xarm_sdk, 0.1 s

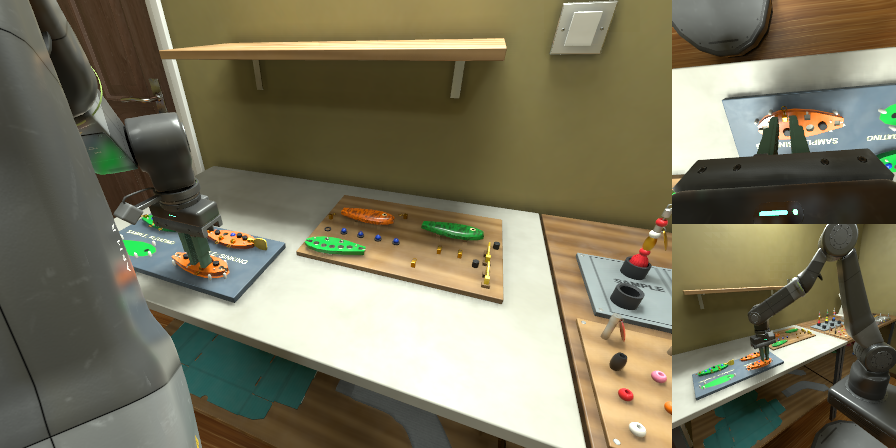R 414 308 54, 0 0 -100, 1 100 0, 14. Base. Camera 67 -121 421, 78 34 -53, 38 -93 -3
arm.set_servo_cartesian([413.9, 308.0, 54.3, 179.9, 0.2, 179.3])
arm.set_gripper_position(106)
base.move(0.0, 0.0, 0.0)

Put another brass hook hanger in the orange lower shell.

arm.set_servo_cartesian([444.3, 292.1, 65.6, 180.0, 0.2, 178.3])
arm.set_gripper_position(152)
base.move(-0.1, 0.0, 0.0)
